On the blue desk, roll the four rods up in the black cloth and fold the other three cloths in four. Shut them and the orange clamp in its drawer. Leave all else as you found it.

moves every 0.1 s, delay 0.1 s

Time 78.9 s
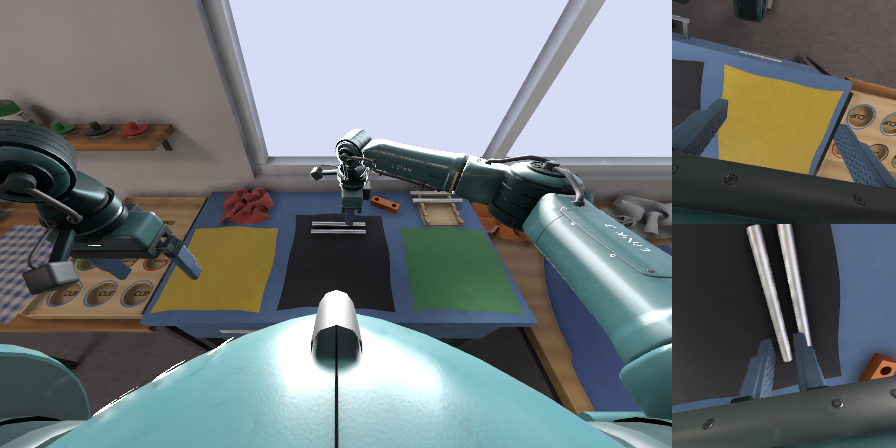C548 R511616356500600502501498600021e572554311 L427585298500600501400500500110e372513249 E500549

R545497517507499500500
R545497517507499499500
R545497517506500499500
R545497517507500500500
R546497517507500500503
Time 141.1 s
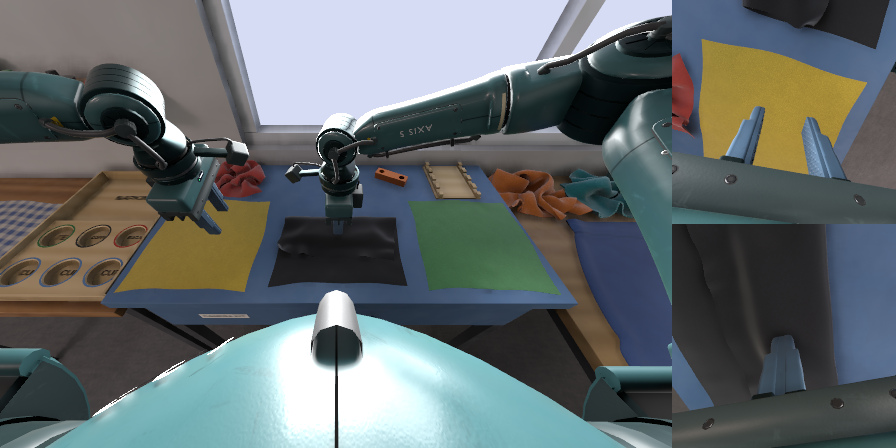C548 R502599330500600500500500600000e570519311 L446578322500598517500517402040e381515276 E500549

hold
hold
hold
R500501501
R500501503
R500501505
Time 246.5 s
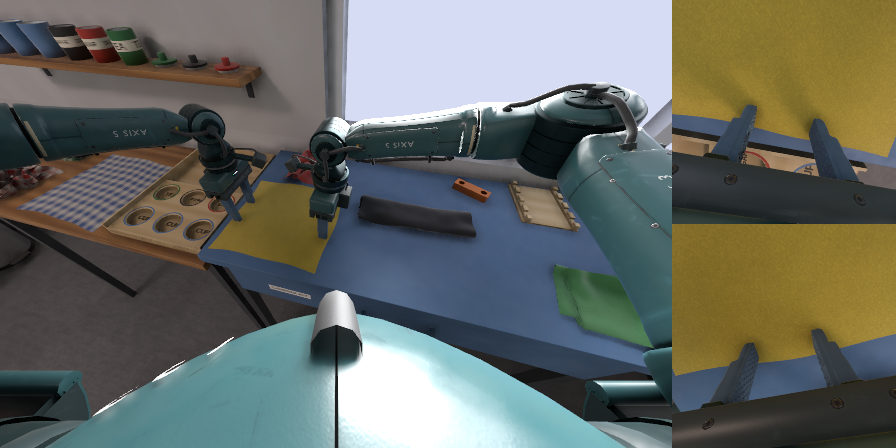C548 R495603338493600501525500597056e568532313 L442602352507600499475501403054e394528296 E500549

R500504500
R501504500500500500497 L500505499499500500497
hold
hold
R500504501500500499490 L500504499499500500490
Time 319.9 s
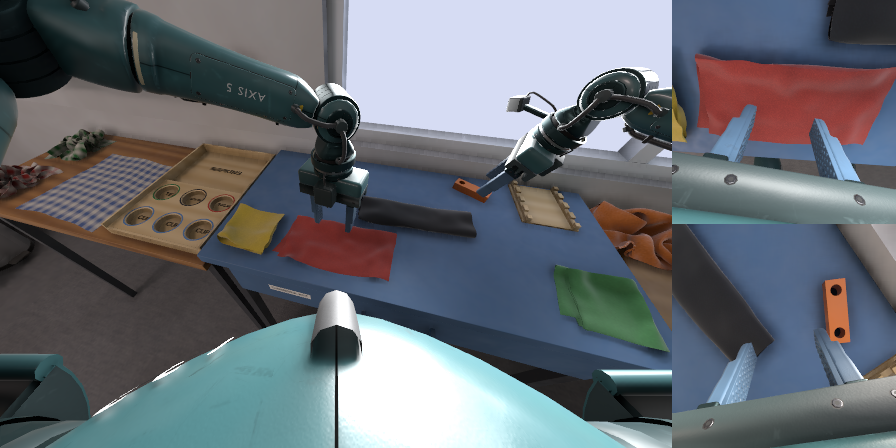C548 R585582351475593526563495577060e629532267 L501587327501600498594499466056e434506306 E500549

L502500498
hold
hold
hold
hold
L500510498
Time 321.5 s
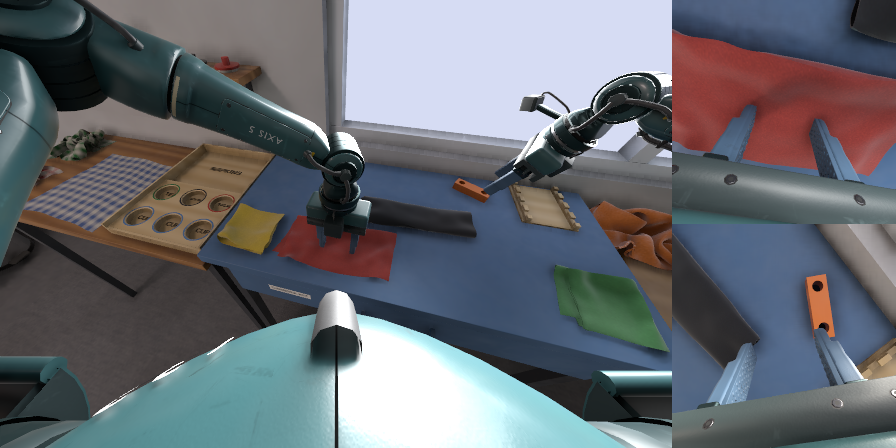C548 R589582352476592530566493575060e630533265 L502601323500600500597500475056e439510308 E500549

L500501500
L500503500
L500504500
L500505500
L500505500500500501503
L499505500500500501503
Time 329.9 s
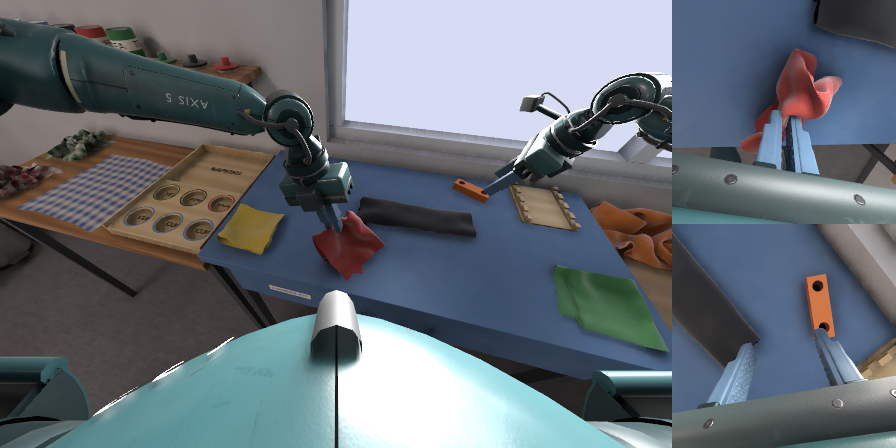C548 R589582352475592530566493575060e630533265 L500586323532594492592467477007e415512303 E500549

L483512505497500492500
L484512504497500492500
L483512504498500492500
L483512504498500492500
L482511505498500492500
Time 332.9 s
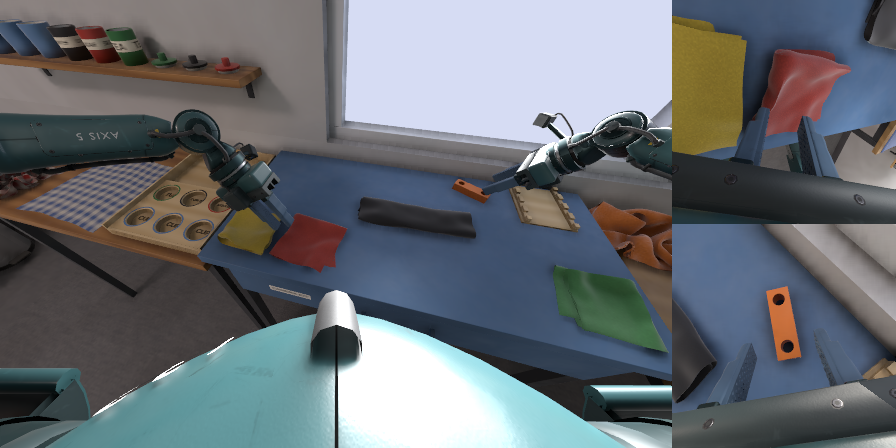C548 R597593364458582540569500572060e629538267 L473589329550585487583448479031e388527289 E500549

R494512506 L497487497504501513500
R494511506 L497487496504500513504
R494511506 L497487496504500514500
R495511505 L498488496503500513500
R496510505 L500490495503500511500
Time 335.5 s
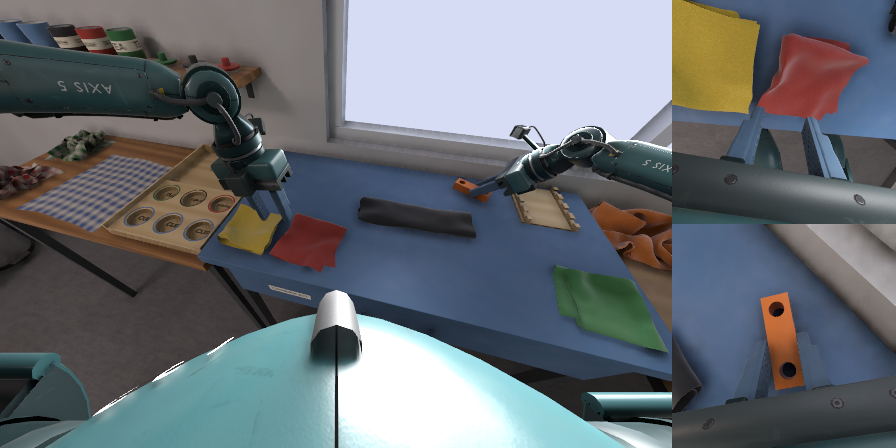C548 R593600368458582540569500572027e627540273 L472580325520598495595479475040e397511292 E500549

R498482487500495500500
R496476477500492500500
R496473472500490500500
R495474470500488500500
R492483466500486500500
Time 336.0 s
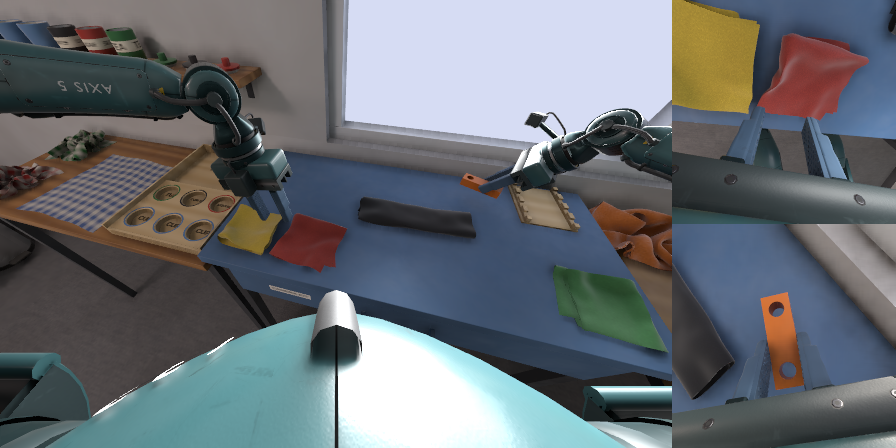C548 R592590360455582536562500578027e630537266 L472579325520598495595479475040e397511292 E500549

R489490462500484500500
R487495458500483500500
R487496458499483500500
R488496458499483500500
R488495458500483500500
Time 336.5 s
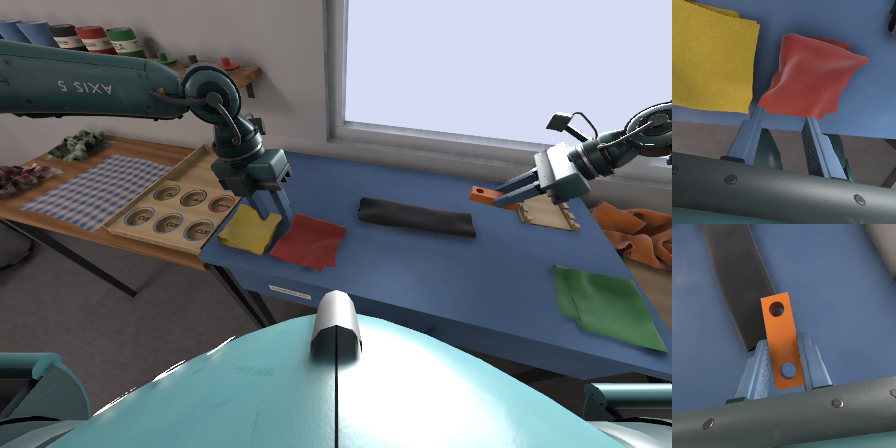C548 R587584340447582522538499592027e634537254 L472580325520598495595479475040e397511292 E500549

R487495458500483500500
R487495458499483500500
R487496459499483501500
R488496461500484501500
R493497475500489500500
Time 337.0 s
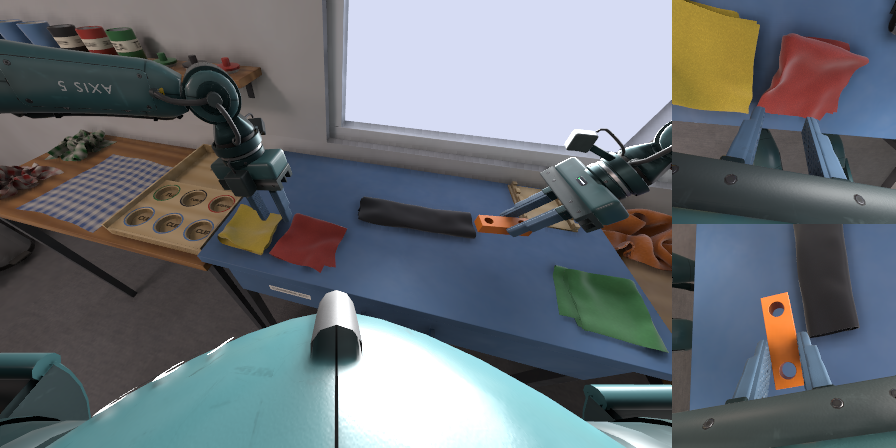C548 R580582318443582505509500600027e636538244 L472580325520598495595479475040e397511292 E500549

hold
hold
hold
R500500500 B499500499
B492499495
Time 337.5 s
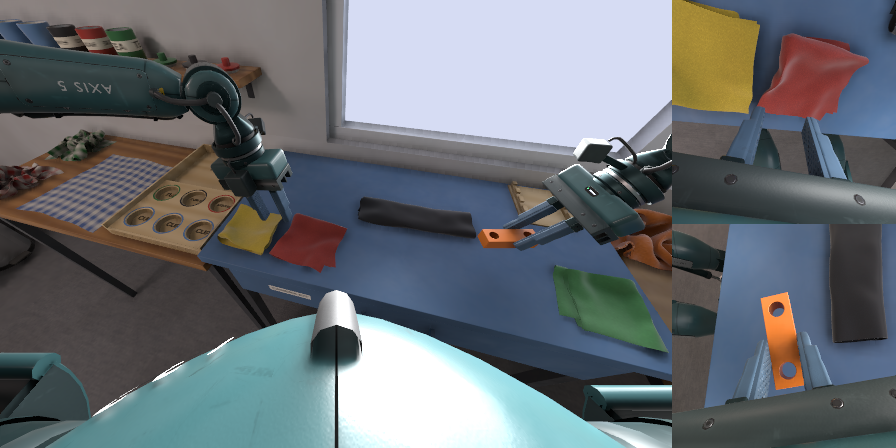C548 R579581312443582500499500600027e636538241 L472580325520598495595479475040e397511292 E500549

B480497486
B465496476
B453496467
B443495460
B438495457
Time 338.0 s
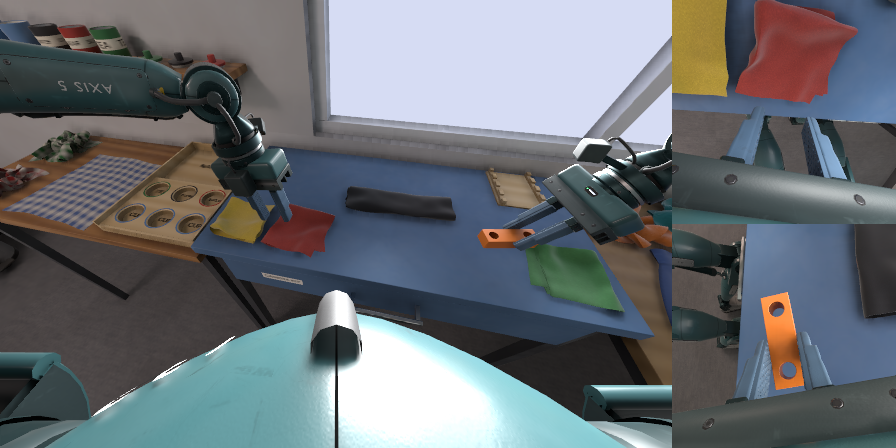C549 R579581312443582500499500600027e636538241 L472580325520598494595479475040e397511292 E500549

B436494456
B440495458
B447495462
B457496469
B469497478
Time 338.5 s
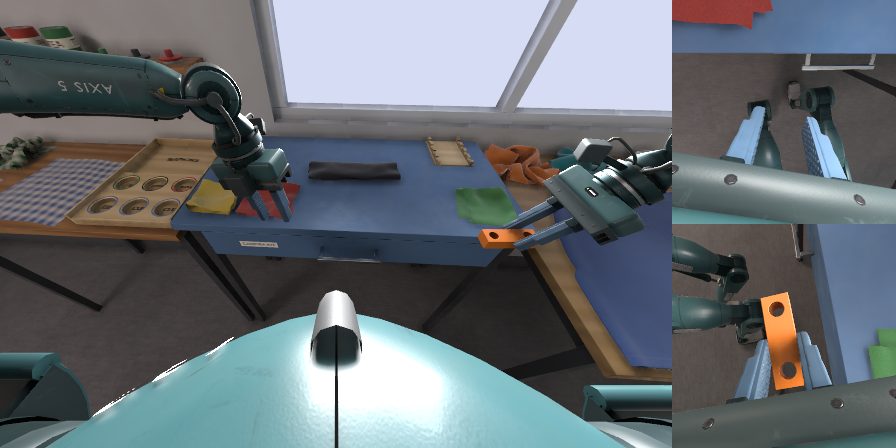C548 R579581312443582500500499600027e636538241 L472579325520598495595480475040e397511292 E500549

B484499489
hold
hold
hold
hold
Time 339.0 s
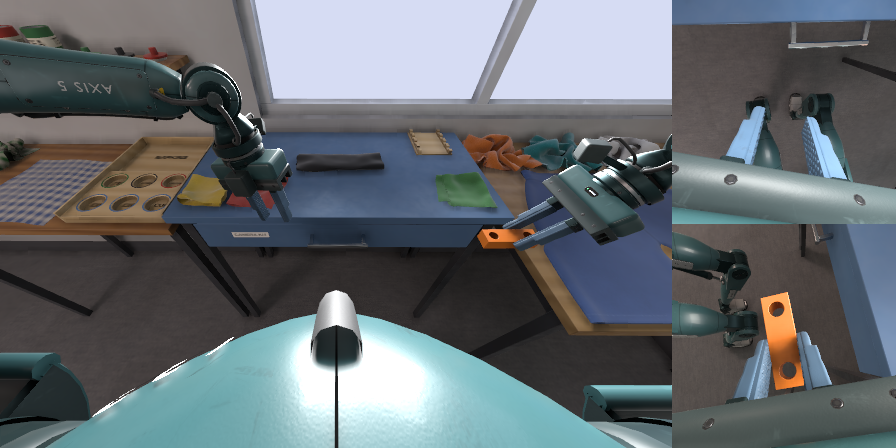C549 R579581312443582500499500600027e636538241 L472580325520598495595480475040e397511292 E500549

hold
hold
L504504501503506501500
L509509502506512503497
L512512502507516504500
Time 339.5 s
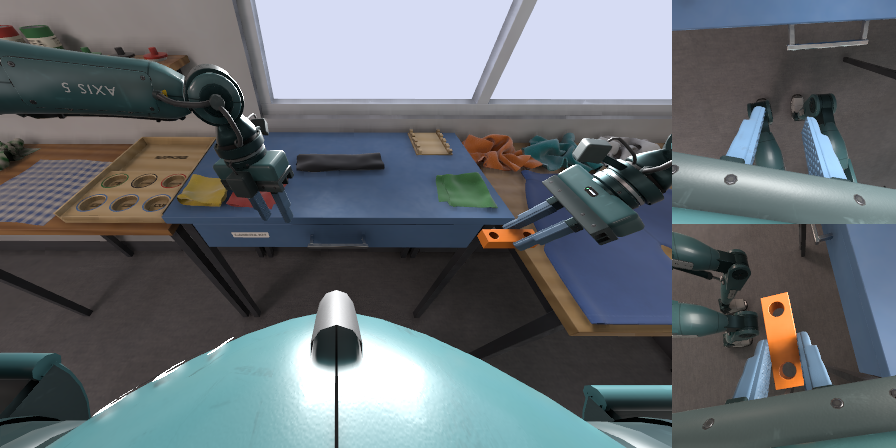C548 R579581312443582500499500600027e636538241 L473581326519598496593481470040e398511293 E500549

L511511503507516504500
L510511503507515503500
L511511502507515503500
L511511502507515503500
L511511503507515504496
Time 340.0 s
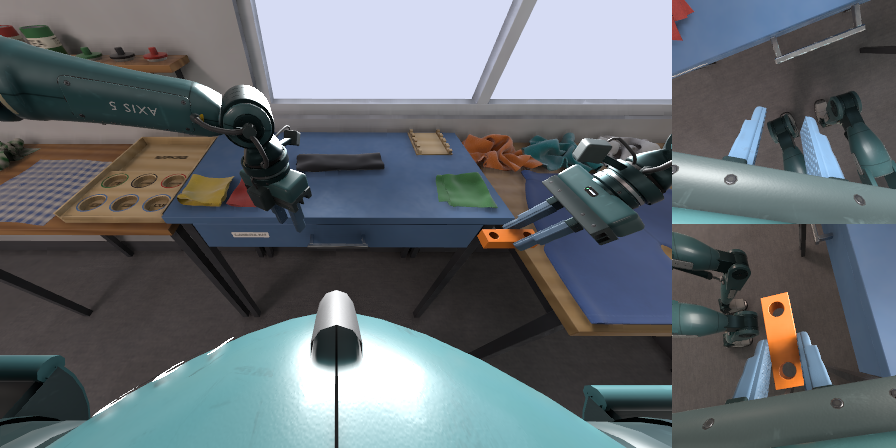C548 R579581312443582500499500600027e636538241 L479587327512599505582493443037e405512298 E500549

L511511503507515504500
L511511503507515503500
L510511502507515503500e513499506
L510511502507516503497e514499506
L511511503507516503500
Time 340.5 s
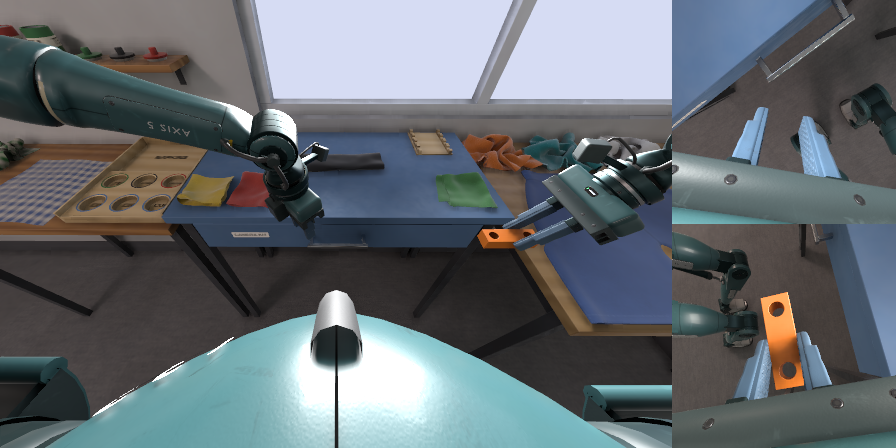C548 R579581312443582500500500600027e636538241 L485592328508599515564506423030e412512302 E500549

L511512503507515504500
L510514504506514505500
L510515505505514505500
L509517506505513505500
L509517505505513506497
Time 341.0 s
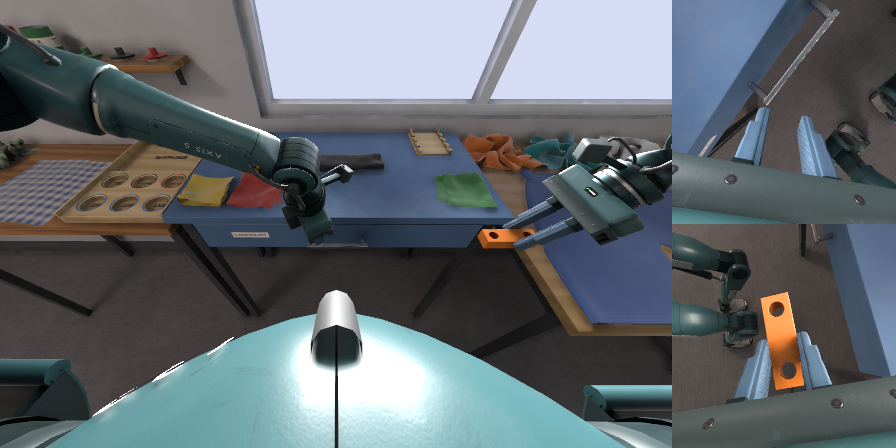C548 R579581312443582500499500600027e636538241 L490600330505597523540520411030e420514306 E500549

L510517505505513506500
L510517506505513506500
L509518506506513505500
L509517506506513505500e520505505
L509517505505513506500
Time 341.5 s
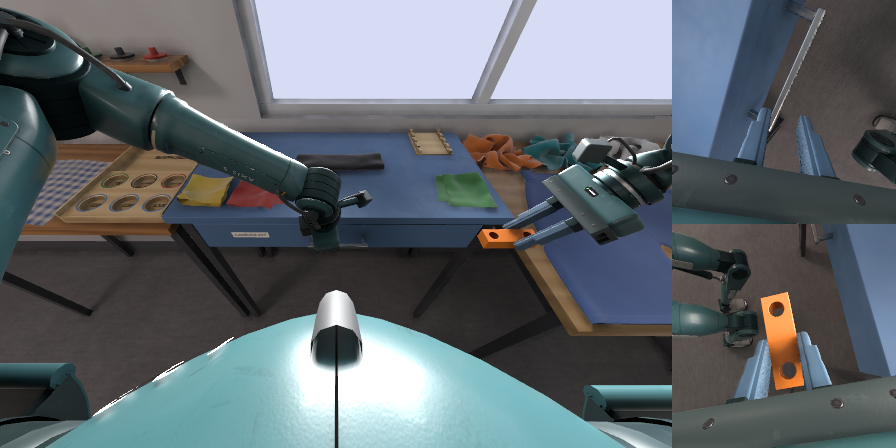C548 R579581312443582500499500600027e636538241 L495609333501595532516532406027e430517310 E500549

L510516505505513506500
L506511503503508503500
hold
hold
L500499500500500500500
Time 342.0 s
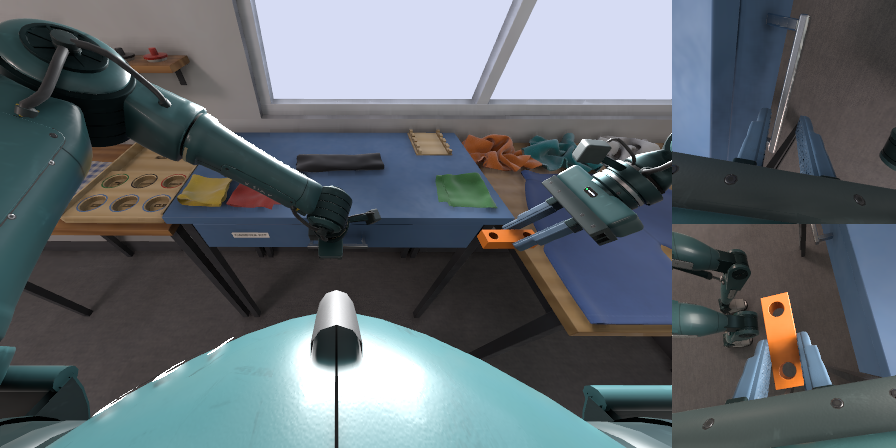C548 R579581312443582500499500600027e636538241 L498615335500593537500537407027e437520311 E500549

hold
L500500500
hold
hold
hold
L499500500
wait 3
L500506504
L500511507
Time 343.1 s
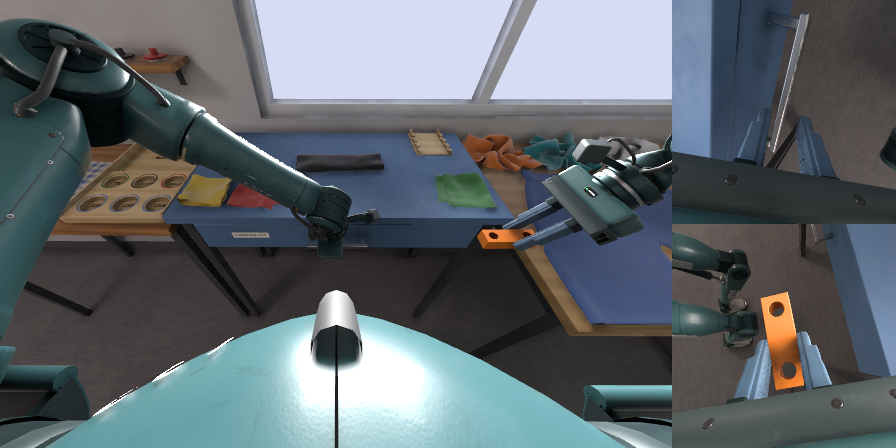C548 R579581312443582500500500600027e636538241 L498615335500593537500537407027e437520311 E500549

L500514507
L501513505
L501513504
L500513505
L500513506
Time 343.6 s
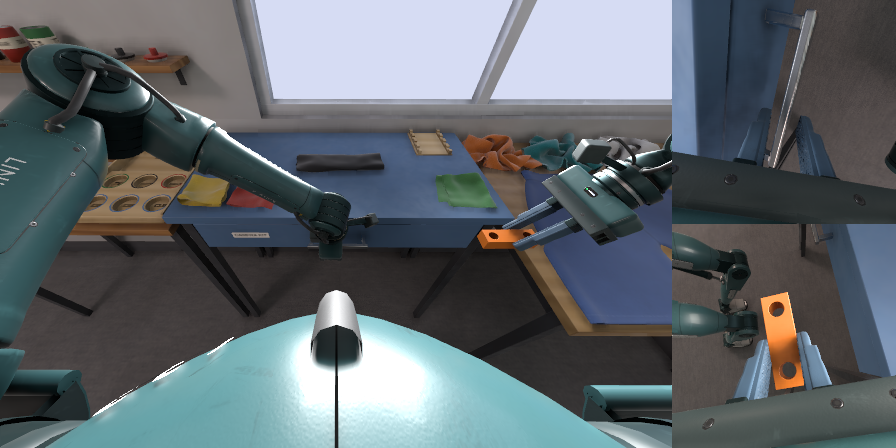C548 R579581312443582500500500600027e636538241 L498621338500593537500537407027e438525312 E500549

L500512505
L500507503
hold
hold
L500500499500500500473
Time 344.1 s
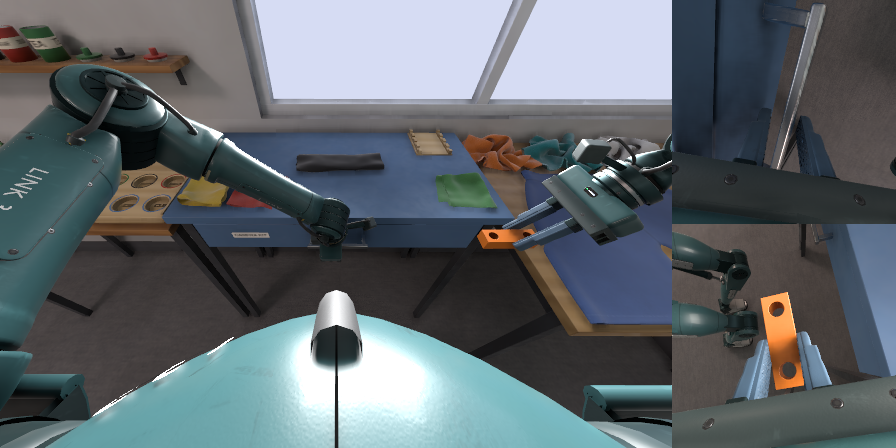C548 R579581312443582500499500600027e636538241 L498626340500593537500537407027e439529313 E500549

hold
L500500500
hold
hold
hold
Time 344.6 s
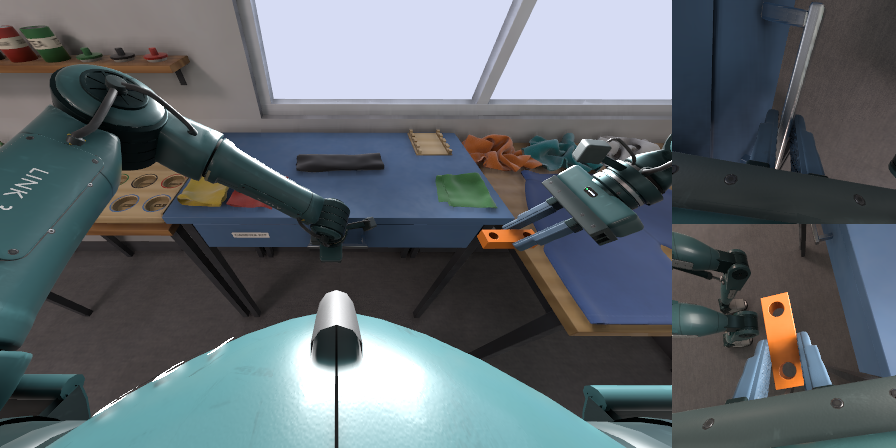C548 R579581312443582500499500600027e636538241 L498626340500593537501537407014e439529313 E500549

L500500500
L500500497
L500500495
L500500493
L500500493
L500500492
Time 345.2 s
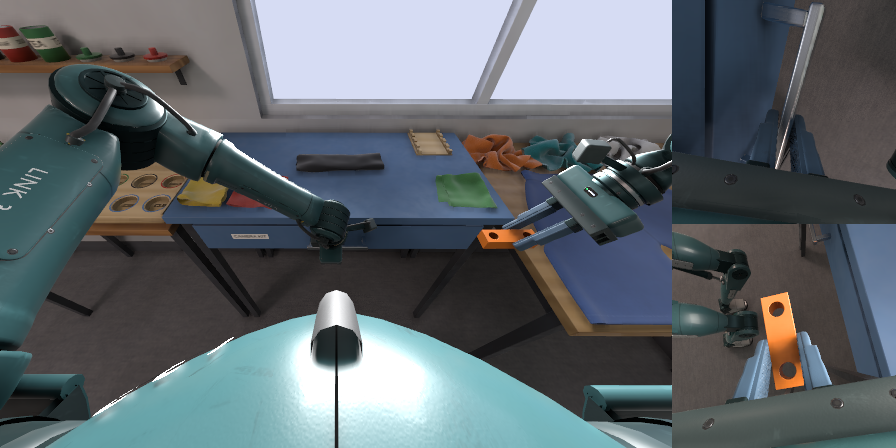C548 R579581312443582500499500600027e636538241 L498626338500593537501537407014e439529313 E500549

L500500492
L500500492
L500500493e503497500
L500500493
L500500494
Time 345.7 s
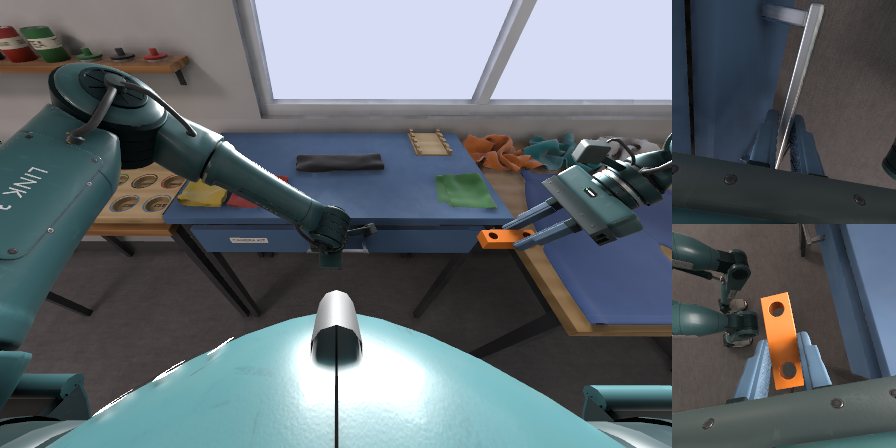C548 R579581312443582500499500600027e636538241 L498626335500593537501537407014e439529313 E500549

hold
hold
hold
L500500491500501500500
L500500483499501501500
L500500476497501501500
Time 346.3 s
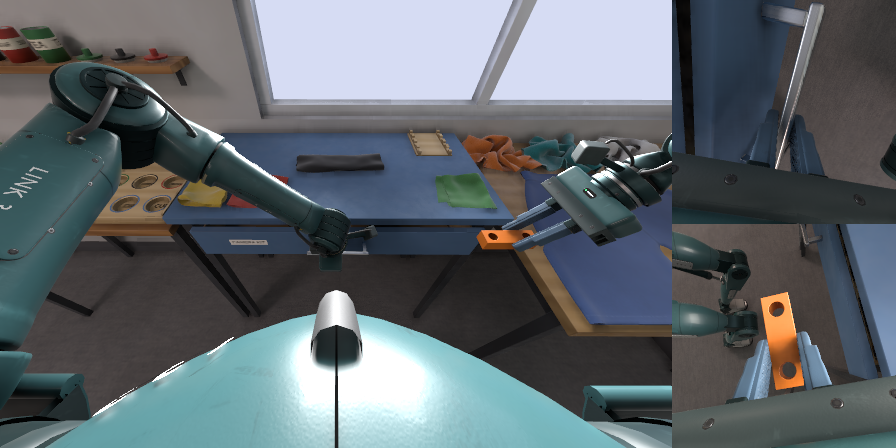C548 R579582312443582500499500600027e636538241 L498626333500593537501537407013e439528313 E500549

L500500475495501501500
L500500473494501501500
L499500473494501500500
L499500473494501500500e502497499
L499500474494501501500e501497500
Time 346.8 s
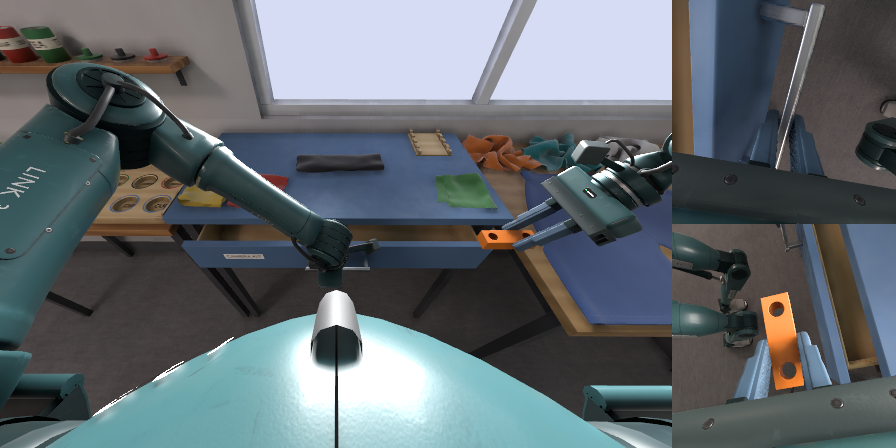C548 R579582312443582500500500600027e636538241 L498626321500596529501529404013e439528313 E500549

L499500474494501501500e501499500
L499500475494501501500
L499500475494501501500
L499500476495501501500
L499500476495501501500
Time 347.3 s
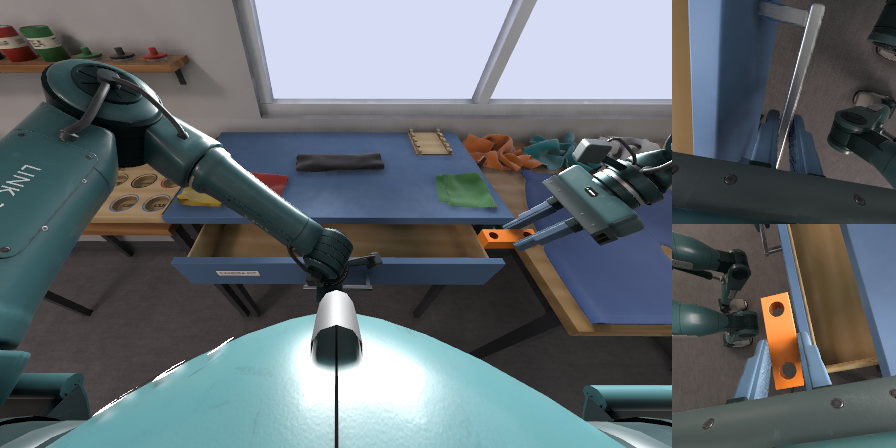C548 R579581312443582500500500600027e636538241 L498626308500598518501518402012e439528313 E500549

L499500476495501501500
L499500476495501501500
L499500476495501501500
L499500477495501501500
L499500481496501500500e504500500
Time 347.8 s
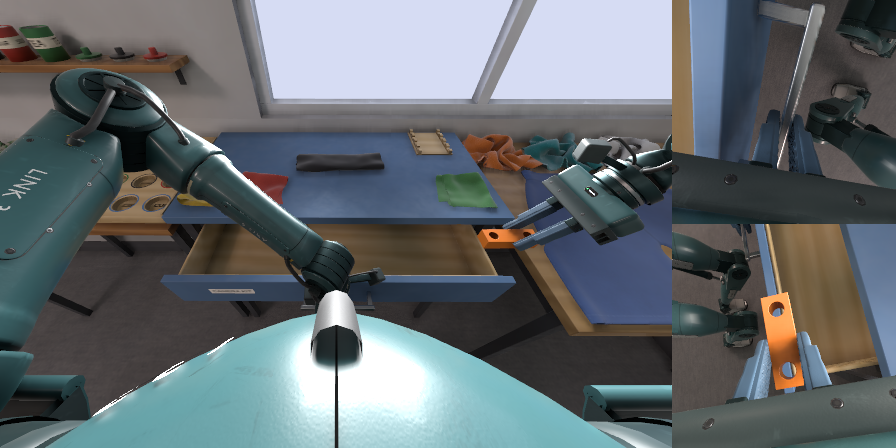C548 R579581312443582500499500600027e636538241 L498626296500600508501508400011e439530313 E500549

L499501488
hold
L499501499500501501500
hold
hold
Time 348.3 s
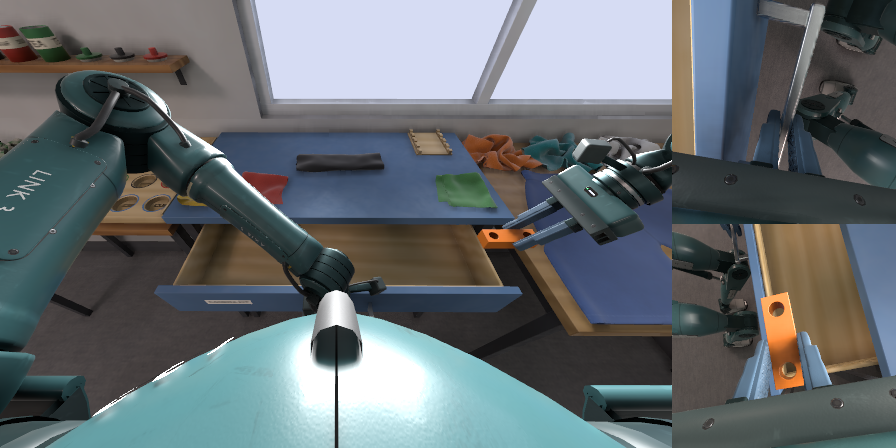C548 R579581312443582500499500600027e636538241 L498626291501600503501503400010e440530313 E500549

hold
L499500498
L499500495
L499500493500501501500
L499500493
L499500493500501501500
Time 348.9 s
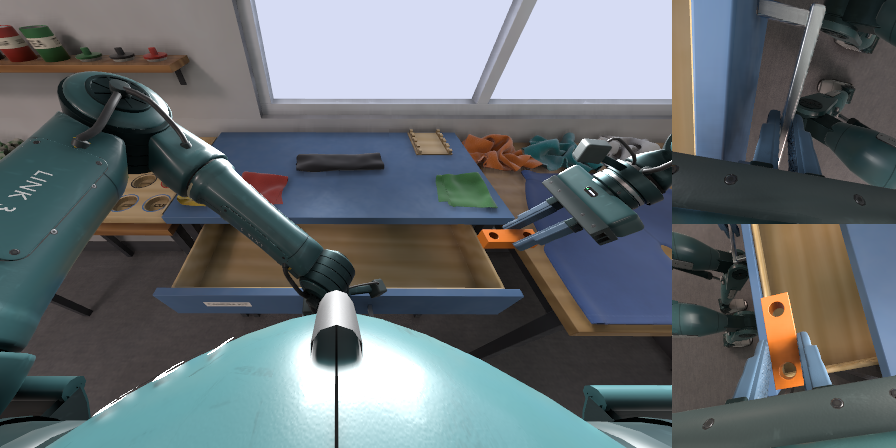C548 R579581312443582500499500600027e636538241 L498626289500600502501502400010e440530313 E500549

L499500493
L499500493499502500500
L499500494
L499500493499501501500
L499500493
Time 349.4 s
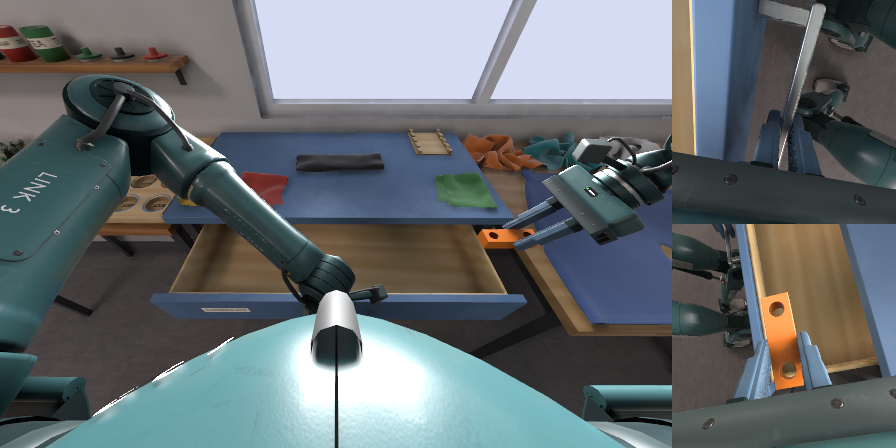C548 R579581312443582500499500600027e636538241 L498626286501600500500500400010e440531313 E500549

L499500493499501501500
L499500493
L499500492498501501500
L499500492
L499500492497502501500
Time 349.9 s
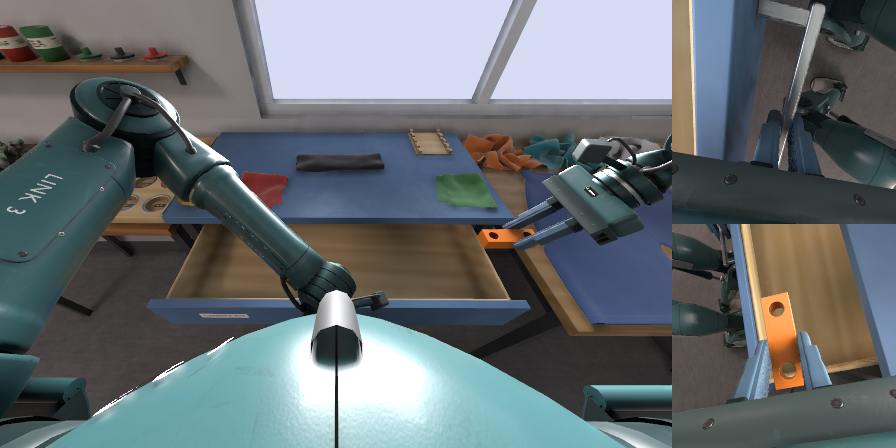C548 R579581312443582500499500600027e636538241 L499626283500600500500500400010e442532313 E500549

L499500492
L499500491497502501500
L499500491497502501500
L499500491496502501500
L499500491
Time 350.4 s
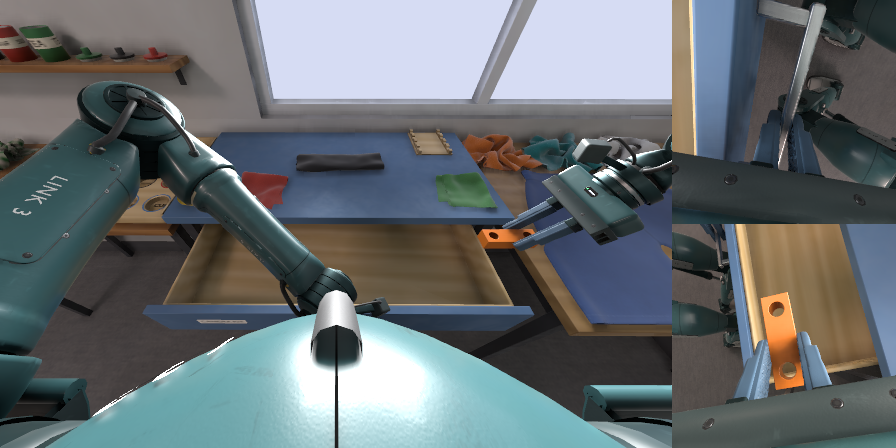C548 R579581312443582500499500600027e636538241 L498626280500600499501499400010e443532313 E500549

L499500491
L499500491497502501500
L499500491496502501500
L499500491
L499500491
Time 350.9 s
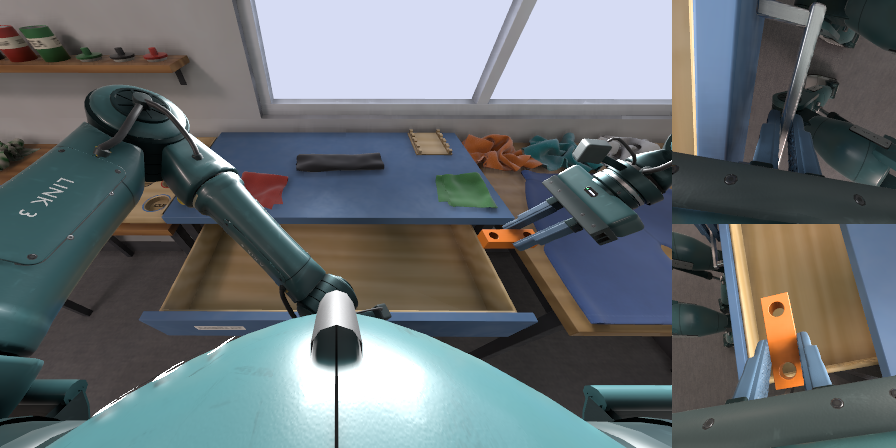C548 R579581312443582500499500600027e636538241 L499626277500600497501497400010e444533314 E500549

L499500491497502500500
L499500492496502500500
L499500492
L499500491
L499500491497502501500
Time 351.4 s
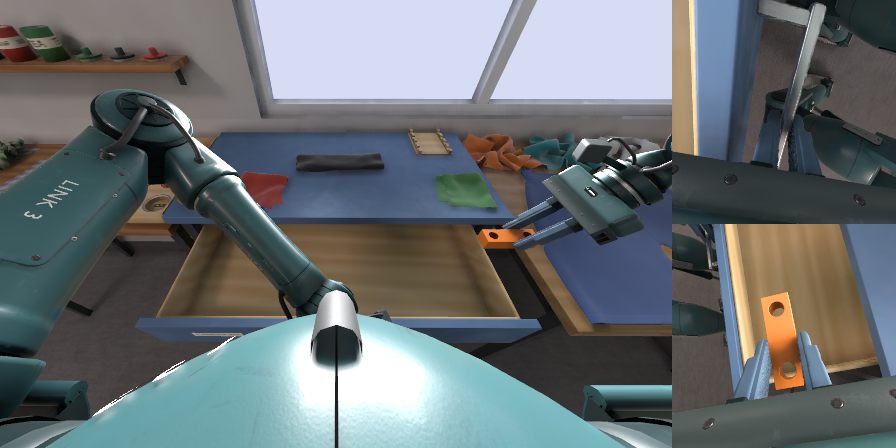C548 R579581312443582500499500600027e636538241 L499626274500600495501495400010e444534314 E500549

L499500491496502501500
L499500492
L499500491
L499500491497502500500e502500500
L499500491e502500500
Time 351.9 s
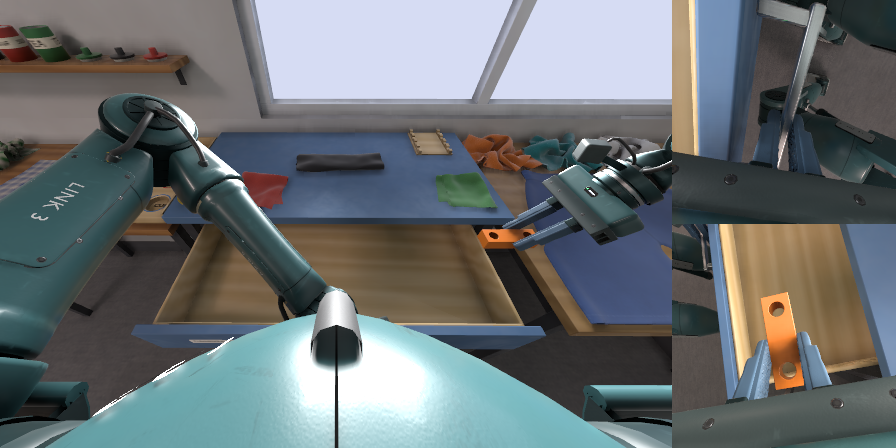C548 R579581312443582500499500600027e636538241 L499626270500600493501493400010e445535314 E500549

L499500491496502500500e502502499
L499500491
L499500491
L499500491497502501500
L499500491
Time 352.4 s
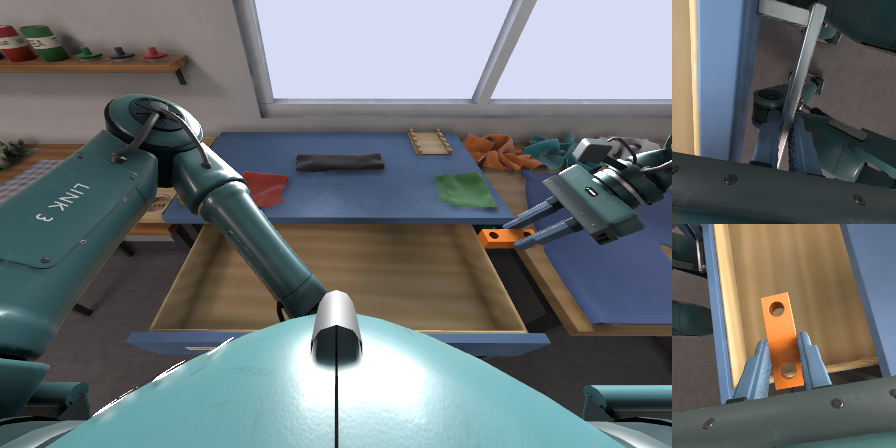C548 R579581312443582500500500600027e636538241 L499625267500600491501491400011e447536314 E500549

L499500491496502501500
L499500492
L499500493
hold
L499500494497502500500
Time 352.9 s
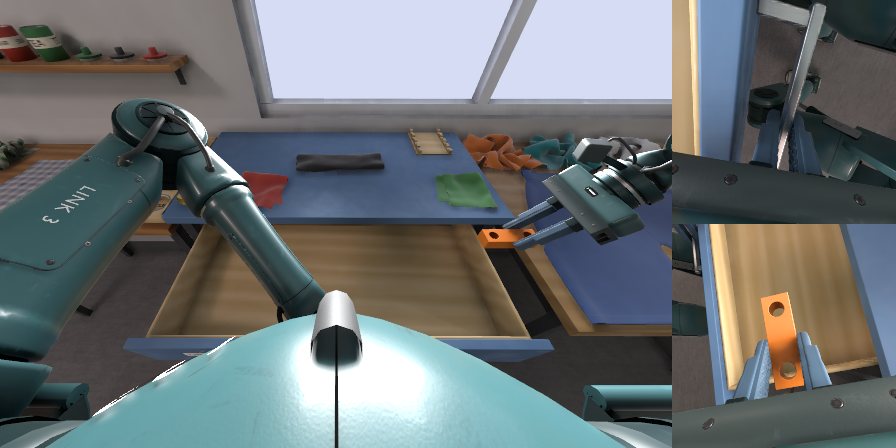C549 R579581312443582500499500600027e636538241 L499625265500599490501490401011e448537313 E500549

L499500499499501500500
hold
hold
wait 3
L500500500500500500500
hold
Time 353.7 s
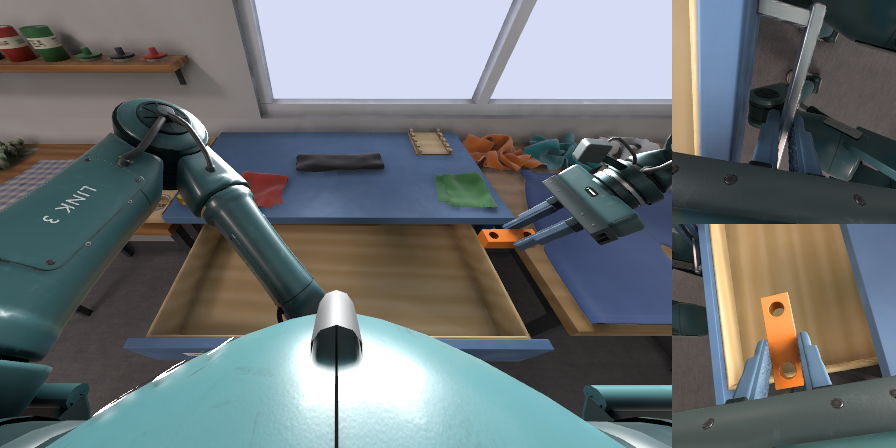C548 R579581312443582500499500600027e636538241 L499625265500600490501490400011e448537314 E500549

hold
hold
R497501502 L499500500498501500510
R494502505 L499500499496502500517
R493503506
R493503506 L500499501
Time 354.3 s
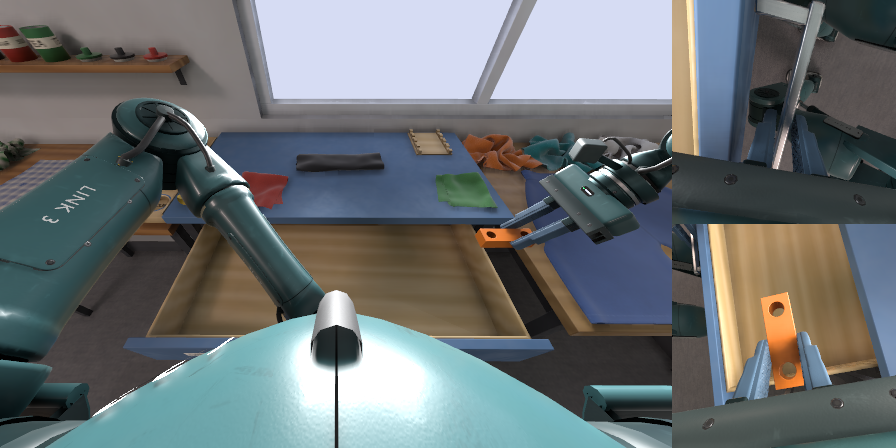C548 R577581313443582500499500600027e636538242 L498625265499599489499489401021e447537314 E500549

R492504505 L500494501
R491506505 L499488502
R490508505 L498485502
R490508505 L498484502
R490507505 L498484502
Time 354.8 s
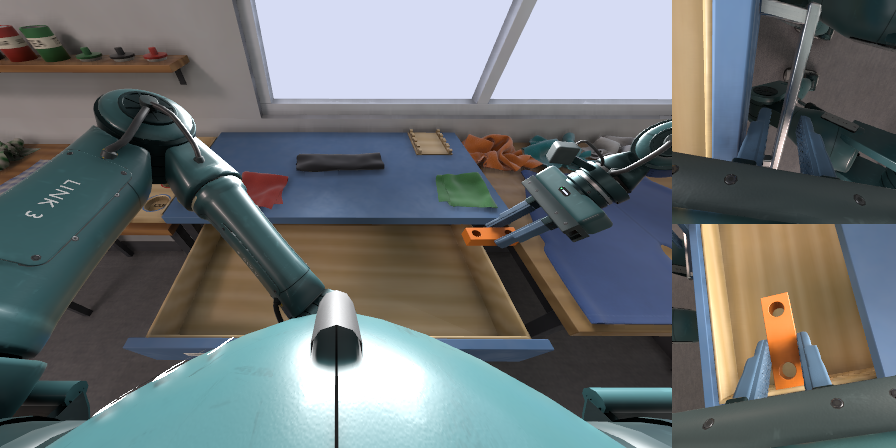C548 R573584316443582500500500600027e635538247 L498621265500599488499488401028e445534314 E500549

R490508505 L498483502
R486514508 L497479503499500500500
R481520510 L497475504498500500500
R479523511 L496472505497500500500
R480523510 L495473506497499500500
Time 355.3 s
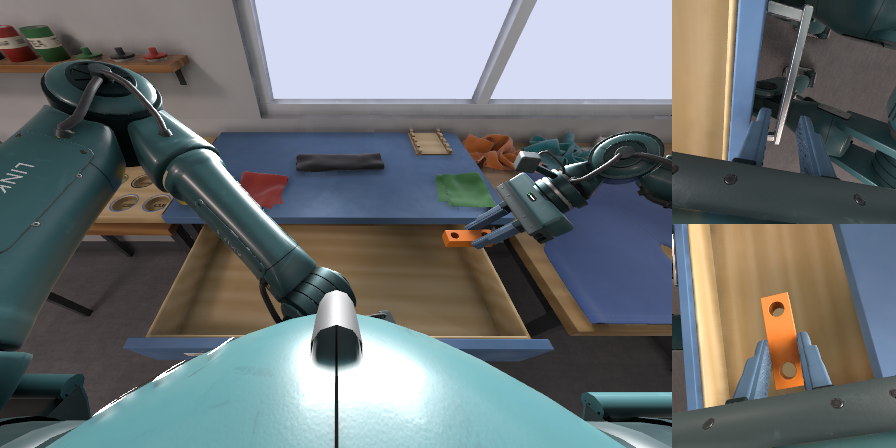C548 R566591319443582500499500600027e634539254 L497611267500599487499487401028e440527313 E500549

R486520508 L489479519499494500500
R491517505 L483487533501489500500
R494515503 L479491541502486500500e455490487
R493515503 L479491541502486500500
R494515503 L479490542502485501500
